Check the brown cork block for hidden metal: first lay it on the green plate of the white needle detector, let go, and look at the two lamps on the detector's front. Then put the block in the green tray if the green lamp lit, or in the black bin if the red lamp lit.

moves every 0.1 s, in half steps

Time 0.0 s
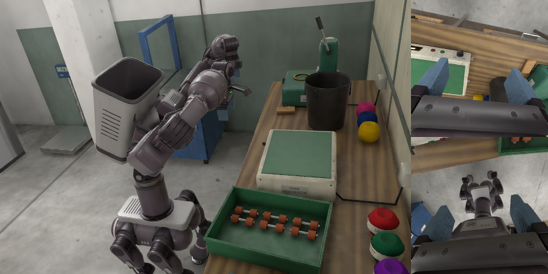C530 R498661566499600500471500404094e458634492 L510662657500600500528500596094e487651732

L500500500500500500492
L509508510500490500500
L521522526500476500500
L537540546500458500500e487542530
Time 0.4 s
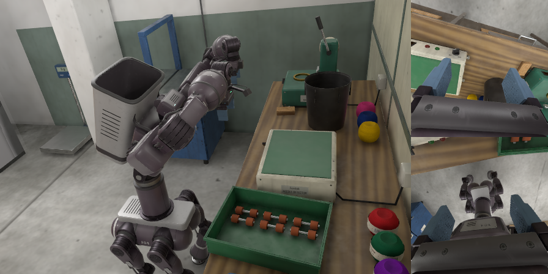C530 R498661566499600500471500404094e458634492 L513665660500600500517500599086e486653734

L549552562500442500500e478550535
L555558570500432500500
L553558571500428500500
L551554567499428498500
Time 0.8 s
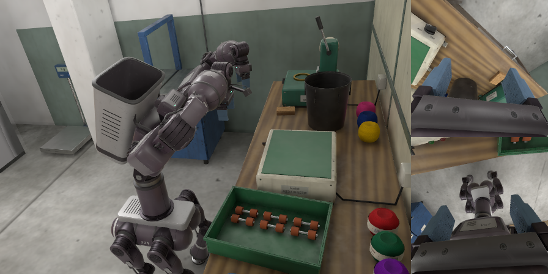C530 R498661566499600500471500404094e458634492 L524677674500600500470500595086e481662740

L550554566499428498500
L551552563500428500500
L549552562500426500500
L549550560500426500500
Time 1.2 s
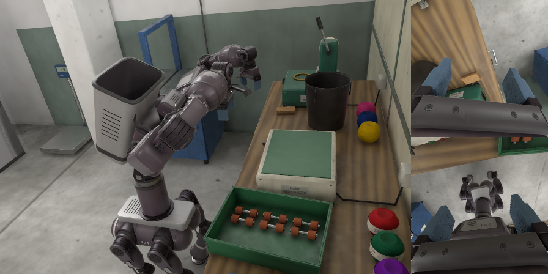C530 R498662566499600500471500404094e458634492 L534688687500600500427500568086e475666744

L546550558500428500500
L546548558500428500500
L546548558502428499500
L548548558502428499500
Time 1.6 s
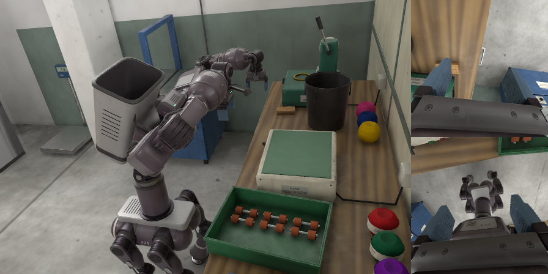C530 R498661566499600500471500404094e458634492 L543697699499600500403499523086e473668745

L549548555499428498500
L551548555499426498500
L551546555500426500500
L555546554500428500500
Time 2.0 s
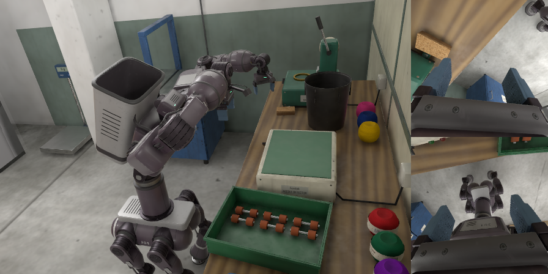C530 R498661566499600500471500404094e458634492 L553707711500600500404499472086e474668745

L559546553500428500500
L561546552502428499500
L565546551502428499500
L569550550499428498500
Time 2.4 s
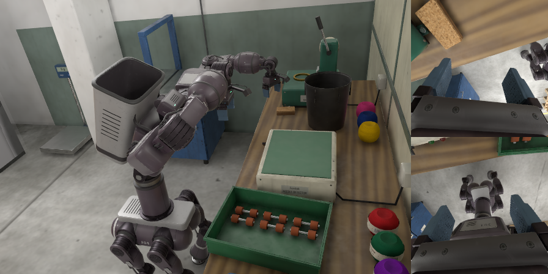C530 R498661566499600500471500404094e458634492 L566716722499600500430500428086e481667742

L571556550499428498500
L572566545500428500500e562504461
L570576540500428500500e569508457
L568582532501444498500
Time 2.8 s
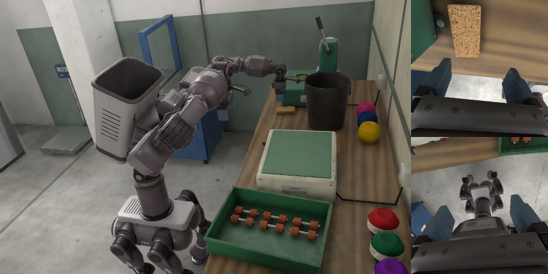C530 R498661566499600500471500404094e458634492 L580730731500600500474500403086e493669735

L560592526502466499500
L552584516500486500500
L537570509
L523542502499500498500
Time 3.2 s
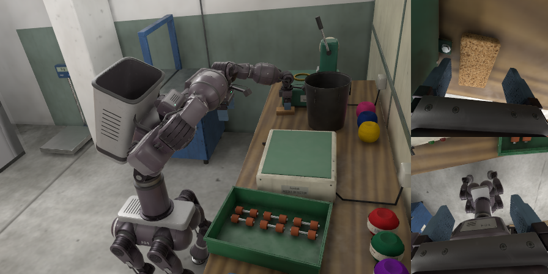C530 R499662566499600500471500404094e458634492 L588745735499600500484500401086e506676726

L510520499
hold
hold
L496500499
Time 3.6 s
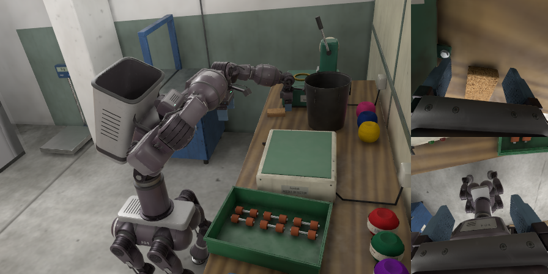C530 R498661566499600500471500404094e458634492 L590747735500600500484500401086e507677725

L473500501
L447504503500502500500
L432518507
L433536505500502500484
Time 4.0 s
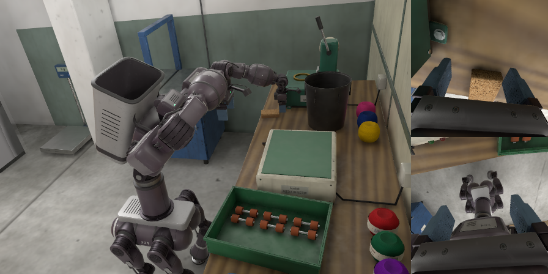C530 R498661566499600500471500404094e458634492 L579749735500600500483500401086e500674732

L455546503
L480550503
L495552505
L503550510510500499460
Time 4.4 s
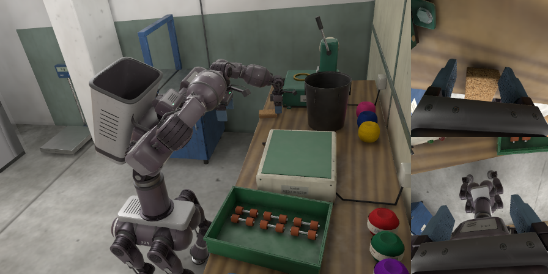C530 R498662566499600500471500404094e458634492 L575750734499600494483494402065e496674734

L501548512512500499460
L503550518514500496460
L504550514514500496460
L504550514514500496460
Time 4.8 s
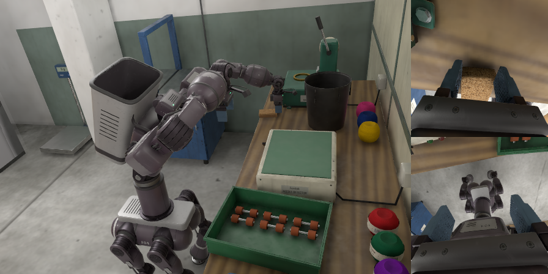C530 R498662565499600500471500404094e459634492 L575750734499600494483494402055e496674734

L504550514514500496460
hold
hold
hold
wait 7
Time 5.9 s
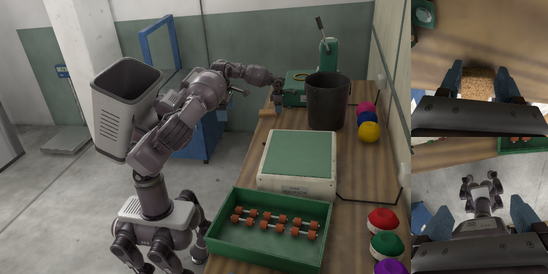C530 R497661566499600500471500404094e458634492 L575750734499600494483494402055e496674735

hold
hold
hold
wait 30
L504540514
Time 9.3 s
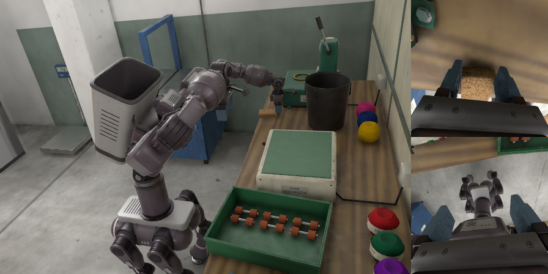C530 R497661566499600500471500404094e458634492 L575750734499600494483494402055e496674735

L504520514
L504498514
L503476512512502497460
L502464501508502498469
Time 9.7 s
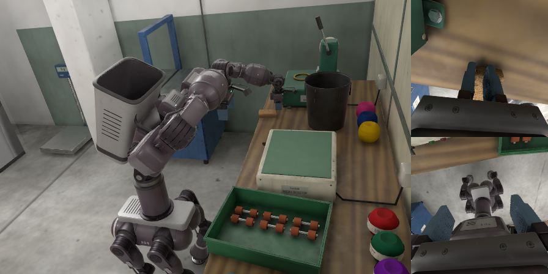C530 R498661567499600500471500404094e458634492 L575747736500600499483499402015e494674736

L499474498504500499500
hold
hold
hold
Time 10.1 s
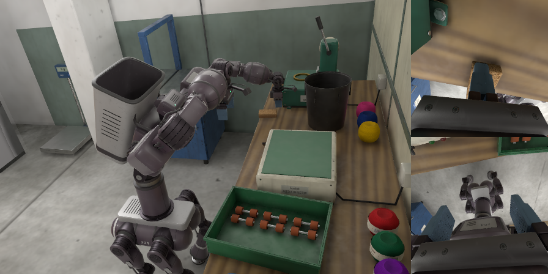C530 R498661567499600500471500404094e458634492 L575745736500600500483500401000e493672736

hold
L498504501
hold
hold
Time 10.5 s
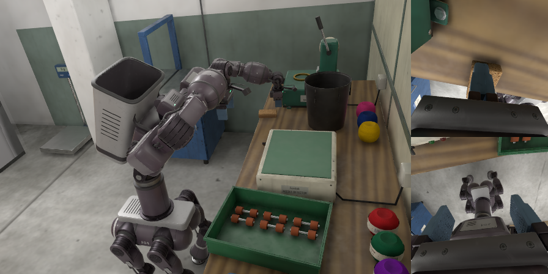C530 R498661566499600500471500404094e458634492 L575745736500600500483500401000e493672736

hold
hold
hold
hold
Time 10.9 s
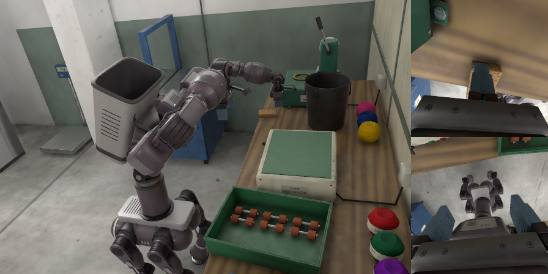C530 R498661566499600500471500404094e458634492 L575745736500600500483500401000e493672736

L502510499
L500510500
hold
L500506500
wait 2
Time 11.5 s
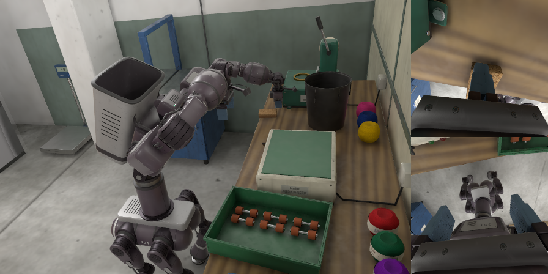C530 R498661566499600500471500404094e458634492 L575746736500600500483500401000e493673736

L491504498500500500540
L481504497500500500540
L474504496500500500540
L476504496500502500540
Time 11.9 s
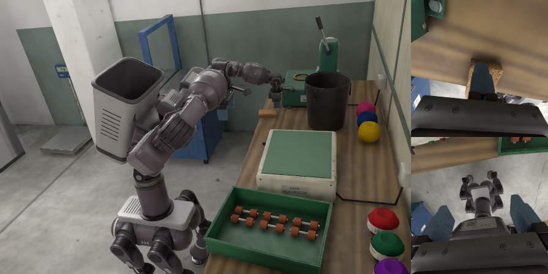C530 R498661566499600500471500404094e458634492 L572746735500600500483500401000e490672738

L478504495500502500540
L476504496500500500540
L476504496500500500540
L476504496501500502540
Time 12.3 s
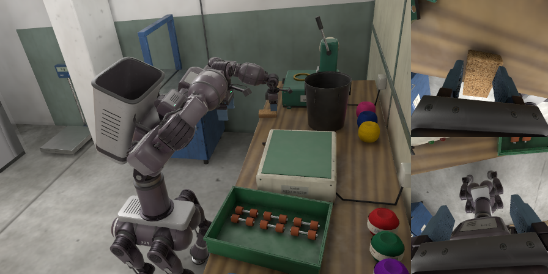C530 R498661566499600500471500404094e458634492 L568746734501600500482500402051e486671740

L476504496501500502536
L479504497
L485502500
hold
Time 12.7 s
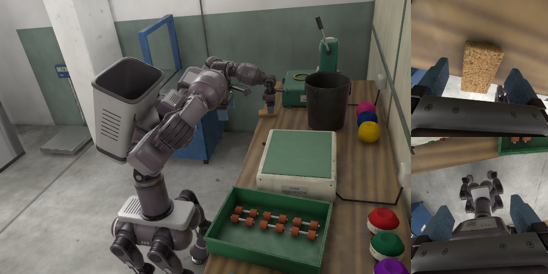C530 R498661566499600500471500404094e458634492 L563747734500600501482501402094e483670742

hold
hold
hold
L500500500
L500498500
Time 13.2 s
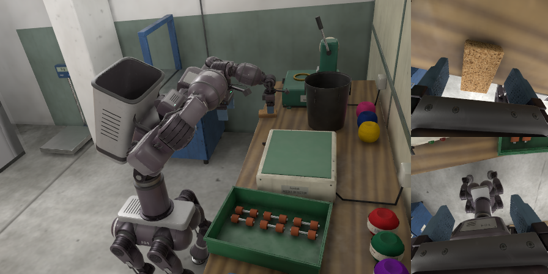C530 R498661566499600500471500404094e458634492 L563747734500600500482500402094e483670742

L500496500
hold
hold
hold
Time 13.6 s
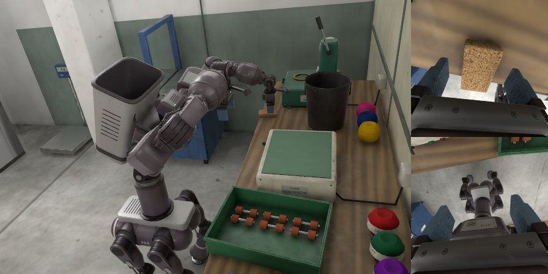C530 R498661566499600500471500404094e458634492 L563746734500600500482500402094e483670742

L488514501500502500500
L476526504
L473538507500502500500
L479540506498502501476
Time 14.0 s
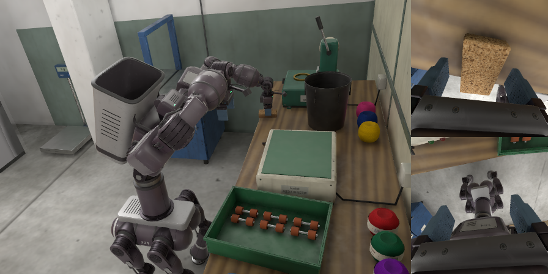C530 R498661566499600500471500404094e458634492 L559751735500600500481500402094e481670743

L486540502
L494532500500502500500
L498518499
L500506500
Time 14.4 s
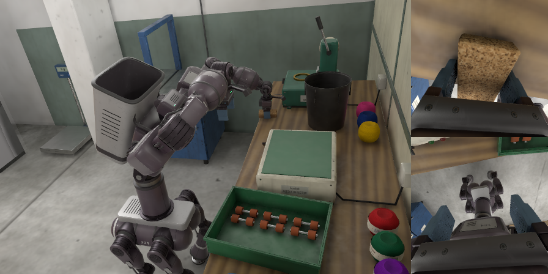C530 R498661566499600500471500404094e458634492 L558757735500600500480500402070e482671742

hold
L500500500500500500460
L500500500500500500460
L500500500500500500490
L500500500500500500490
L500498500500500500490
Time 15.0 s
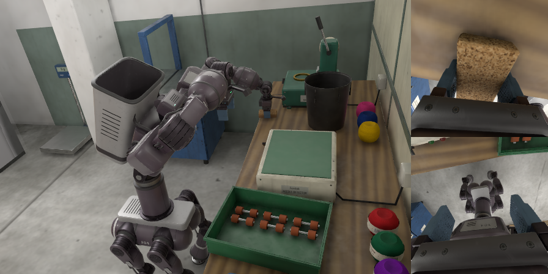C530 R498661566499600500471500404094e458634492 L558757735500600500480500402061e482671742

L500482500
L500462500
L500446500
L500444500
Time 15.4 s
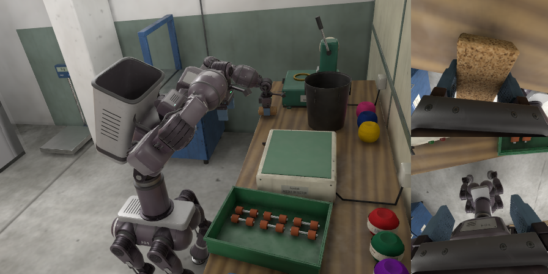C530 R498661566499600500471500404094e458634492 L558750735500600500480500402061e479670743

L500462500
hold
hold
L501500502
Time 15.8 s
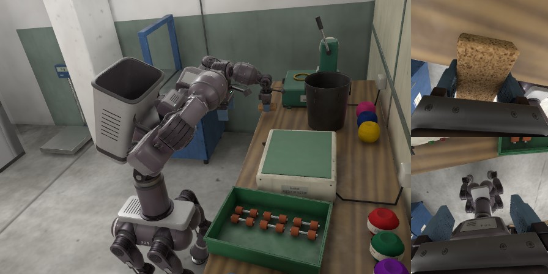C530 R498662566499600500471500404094e458634492 L558745735500600500480500402061e478669744

hold
L501490487
L503474462
L505462433
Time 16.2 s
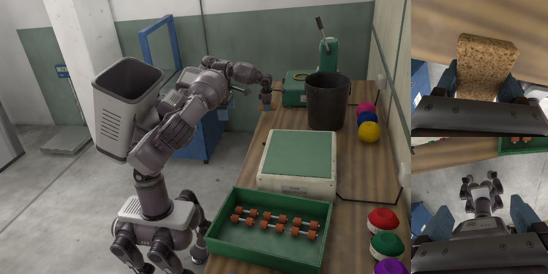C530 R498661566499600500471500404094e458634492 L558743732500600500480500402061e478669744

L506460410500502500500
L508466395
L509470390
L508472388500502500500
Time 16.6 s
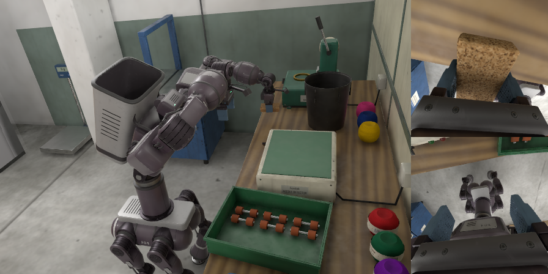C530 R498661566499600500471500404094e458634492 L560736712500600500479500402061e482669742

L508472388
L508472388500502500500
L508472388498502501500
L506472389e555496463
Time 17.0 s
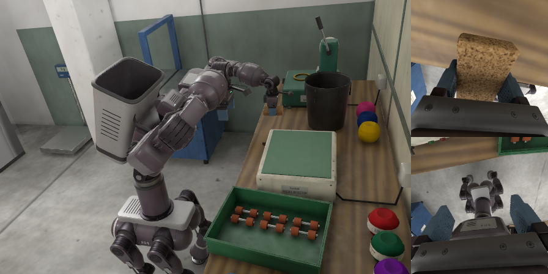C530 R498661566499600500471500404094e458634492 L561730689501600500478501402061e491669737

L506472389500502500500e557492458
L508472388500502500500e558492452
L509476390e559494448
L511474390501502502500
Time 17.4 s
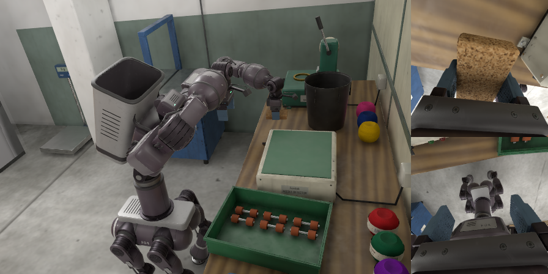C530 R499662566499600500471500404094e458634492 L563725667500600500477500403061e503668727

L507470391500504500500
L504468389
L508474388
L511476390500502500500
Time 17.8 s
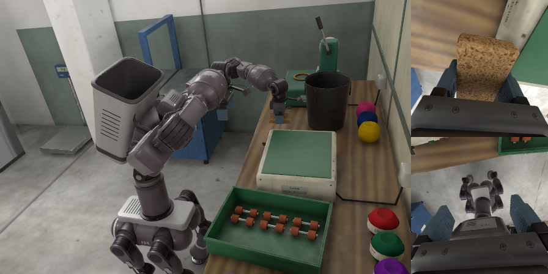C530 R498661566499600500471500404094e458634492 L565719644500600501475501403061e514667713

L509474390e547490420
L506470389e542484415
L506472389500502500500e539486409
L508474388e536490406
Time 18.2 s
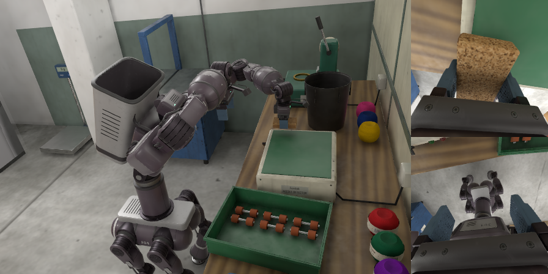C530 R498661566499600500471500404094e458634492 L567713622500600501474501403061e523664696

L509474390498502501500
L507474391
L506478389499502498500
L507498391
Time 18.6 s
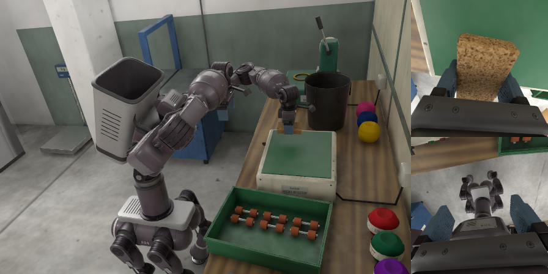C530 R498661566499600500471500404094e458634492 L568709602500600500473500404061e529663676

L508526397500502500500
L508554419500502500500
L506568451
L501566479
